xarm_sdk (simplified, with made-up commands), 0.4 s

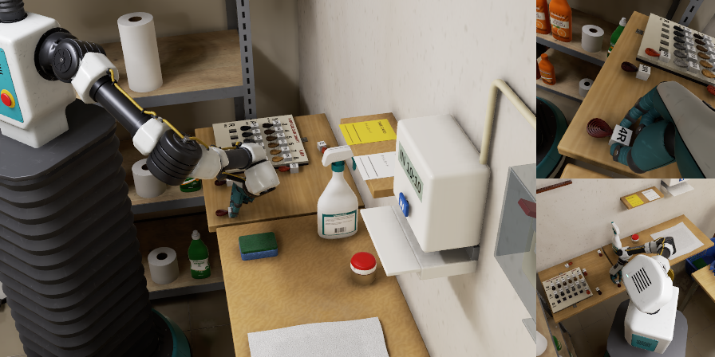R 249 -401 842, -19 29 -94, 77 64 4, 10, tips 15 29 125, 15 65 126, 6 43 74, -10 40 66, -21 39 59. Base. Camera -986 -1447 2092, 65 49 -58, 57 -82 -5
arm.set_servo_cartesian([249.2, -400.5, 841.7, 177.5, -20.3, 130.6])
arm.set_gripper_position(85)
arm.move_thumb(14.9, 29.3, 124.8)
arm.move_index(15.1, 64.5, 125.6)
arm.move_middle(6.3, 43.2, 73.9)
arm.move_ring(-9.8, 39.9, 65.6)
arm.move_little(-21.5, 39.2, 59.2)
base.move(0.0, 0.0, 0.0)

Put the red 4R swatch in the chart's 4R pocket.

arm.set_servo_cartesian([250.7, -400.1, 858.0, 177.5, -20.3, 130.6])
arm.set_gripper_position(0)
arm.move_thumb(15.9, 42.8, 121.1)
arm.move_index(17.0, 50.8, 121.9)
arm.move_middle(6.3, 43.2, 70.9)
arm.move_ring(-9.8, 39.9, 62.6)
arm.move_little(-20.5, 39.2, 56.2)
base.move(0.0, 0.1, 0.0)
